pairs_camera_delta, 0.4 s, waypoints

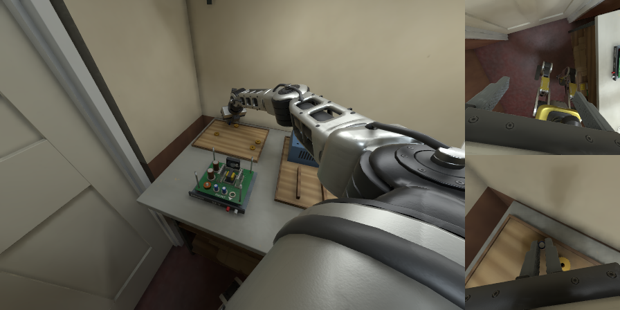R -15 -180 824, -20 24 95, 94 -23 26, 11. L -305 85 30, 0 75 67, 74 -45 50, 110. Base. Head -42 42. Camera 449, 0 -75 -67

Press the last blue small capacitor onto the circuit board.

R: position x=+0 y=-17 z=-15 rotation rx=+0.0 ry=+0.0 rz=+0.0 grip=-11
